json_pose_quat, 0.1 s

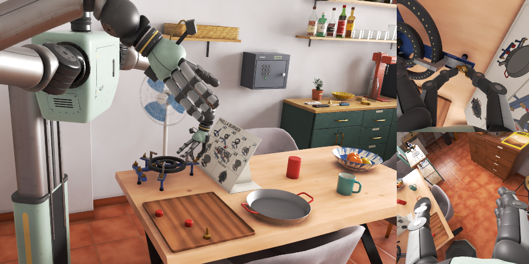R 496 -410 642, 79 9 -60, -4 -98 -19, 126, tips 0 -75 145, 23 74 147, 0 74 147, -23 74 147. L 393 619 102, -20 -13 -97, 71 66 -24, 17, tips 0 18 145, 23 -102 129, 0 -17 147, -23 -100 131. Base. Camera 538 -1171 789, -7 95 -29, 99 10 6
{"right": {"position": [0.496, -0.410, 0.642], "rotation": [0.079, -0.893, 0.060, -0.438], "gripper": 0.126, "thumb": [0.000, -0.075, 0.145], "index": [0.023, 0.074, 0.147], "middle": [0.000, 0.074, 0.147], "ring": [-0.023, 0.074, 0.147]}, "left": {"position": [0.393, 0.619, 0.102], "rotation": [0.068, -0.397, -0.910, 0.100], "gripper": 0.017, "thumb": [0.000, 0.018, 0.145], "index": [0.023, -0.102, 0.129], "middle": [0.000, -0.017, 0.147], "ring": [-0.023, -0.100, 0.131]}, "base": [0.000, 0.000, 0.000]}

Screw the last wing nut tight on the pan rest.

{"right": {"rotation": [0.079, -0.893, 0.060, -0.439]}, "left": {"rotation": [0.042, -0.597, -0.794, 0.111], "gripper": 0.015, "thumb": [0.000, 0.016, 0.145], "middle": [0.000, -0.016, 0.147], "ring": [-0.023, -0.104, 0.128]}}
